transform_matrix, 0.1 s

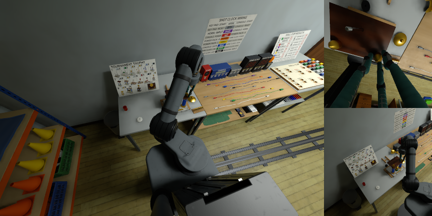R 503 -211 955, 0 0 -100, 85 -53 0, 33. Base. Head -17 56. Camera 8 148 1615, 53 -16 -83, -29 -96 0
matrix: 0.529 0.849 0.001 0.503 0.849 -0.529 -0.002 -0.211 -0.001 0.002 -1.000 0.955; gripper: 0.033
base: 0.000 0.000 0.000
head: -0.296 0.981

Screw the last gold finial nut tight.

matrix: 0.050 0.999 0.002 0.503 0.999 -0.050 -0.001 -0.211 -0.001 0.002 -1.000 0.955; gripper: 0.032
